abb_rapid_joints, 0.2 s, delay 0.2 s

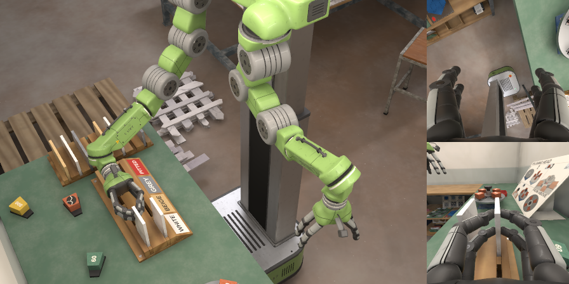R joints -15 8 35 32 111 -87 12, 520 167 136, 2 99 -14, 100 -2 0, 3, tips 18 -10 145, 18 9 146, -18 10 146, -18 -9 145. L joints 82 -27 96 46 65 -154 139, 135 579 217, 0 -1 -100, 91 -41 0, 126, tips 18 74 147, 18 -74 147, -18 -74 147, -18 74 147. Torso joints 814. Base. Camera 776 1119 1447, -34 -59 -73, -85 53 -4
T_ROB_R: MoveAbsJ [-14.8,7.8,35.2,32.2,111.4,-86.6,11.7], vmax, fine, tool0;
T_ROB_R: g_MoveTo 2.9;
T_ROB_R: Set_thumb [18.5,-9.7,145.2];
T_ROB_R: Set_index [18.4,9.3,145.8];
T_ROB_R: Set_middle [-18.4,9.5,145.6];
T_ROB_R: Set_ring [-18.4,-9.4,145.3];
T_ROB_L: MoveAbsJ [82.1,-27.5,96.3,45.9,65.1,-153.7,138.9], vmax, fine, tool0;
T_ROB_L: g_MoveTo 126.1;
T_ROB_L: Set_thumb [18.4,74.0,146.6];
T_ROB_L: Set_index [18.4,-74.1,146.5];
T_ROB_L: Set_middle [-18.4,-74.1,146.5];
T_ROB_L: Set_ring [-18.4,74.1,146.5];
Set_torso [814.1];
Set_base [0.0,0.0,0.0];

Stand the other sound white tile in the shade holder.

T_ROB_R: MoveAbsJ [-14.7,8.8,34.0,31.4,111.7,-86.6,10.8], vmax, fine, tool0;
T_ROB_R: g_MoveTo 0.0;
T_ROB_R: Set_thumb [18.5,12.4,133.1];
T_ROB_R: Set_index [18.4,-24.1,124.3];
T_ROB_R: Set_middle [-18.4,-23.9,124.1];
T_ROB_R: Set_ring [-18.4,24.3,124.2];
T_ROB_L: MoveAbsJ [81.9,-27.4,96.3,45.9,65.0,-153.7,139.0], vmax, fine, tool0;
